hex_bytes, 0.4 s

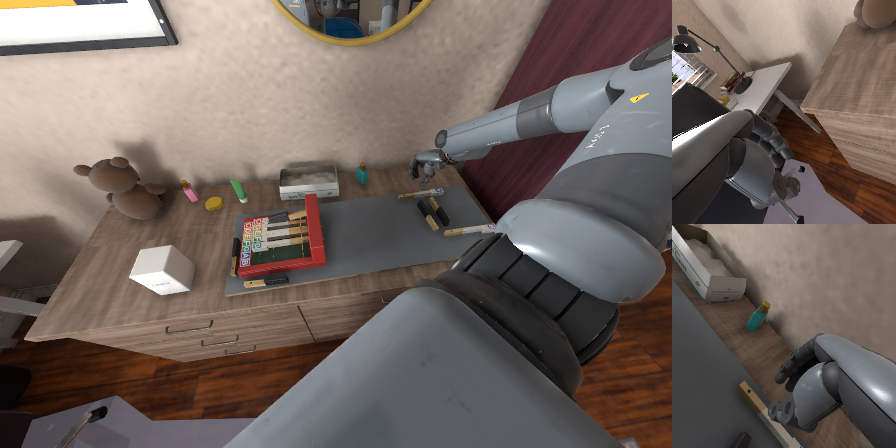R 279 532 602, -2 100 0, -46 -1 89, 23, tips 17 27 124, 25 66 124, 6 66 125, -13 41 66. L -625 475 -64, 0 100 2, 89 1 -46, 23, tips 17 -27 124, 25 -67 125, 6 -67 125, -14 -68 121. Base. Head -38 52. Camera 649, -2 79 61, 100 2 0

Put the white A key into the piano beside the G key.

64B7E898784183CA82C29800800800800800800800800800800800800800800800800800800C16800800800800800800800800800800800800800800800800800
